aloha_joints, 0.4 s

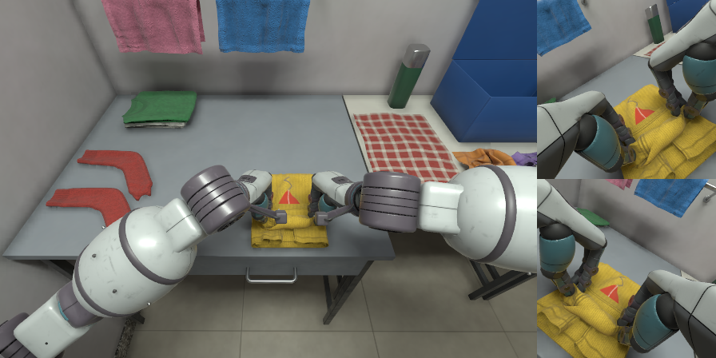R joints 94 59 -88 135 28 -67 79, 581 -117 821, 4 12 -99, 99 16 6, 0, tips 20 42 154, 31 62 155, 6 64 154. L joints 55 30 -45 131 17 -90 50, 586 12 821, 4 -12 -99, -98 17 -6, 0, tips 22 -45 154, 31 -65 155, 6 -65 154. Torso joints 405. Base. Head 0 49. Camera 224 0 1353, 66 0 -75, 0 -100 0
[0.956, 0.524, -0.781, 2.292, 0.292, -1.569, 0.871, 0.00, 0.022, -0.045, 0.154, 0.031, -0.065, 0.155, 0.006, -0.065, 0.154, 1.637, 1.029, -1.540, 2.351, 0.491, -1.161, 1.381, 0.00, 0.020, 0.042, 0.154, 0.031, 0.062, 0.155, 0.006, 0.064, 0.154, 0.405, 0.000, 0.000, 0.000, -0.001, 0.849]

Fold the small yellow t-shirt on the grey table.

[0.993, 0.500, -0.749, 2.264, 0.417, -1.670, 0.863, 0.41, 0.021, -0.021, 0.153, 0.030, -0.092, 0.154, 0.006, -0.091, 0.154, 1.681, 1.020, -1.524, 2.319, 0.685, -1.179, 1.316, 0.41, 0.021, 0.024, 0.153, 0.029, 0.095, 0.153, 0.006, 0.094, 0.154, 0.405, 0.000, 0.000, 0.000, 0.000, 0.848]
